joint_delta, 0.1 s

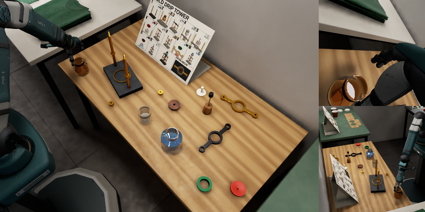R joints -39 38 106 -2 0, 505 385 117, 0 0 -100, 77 63 0, 96, tips 15 -12 123, 24 105 124, 6 106 125. Torso joints 588. Base. Camera 185 -549 966, 39 41 -82, 72 -69 0

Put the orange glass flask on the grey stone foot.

R499510500490501500t500505501i500493501m500494500
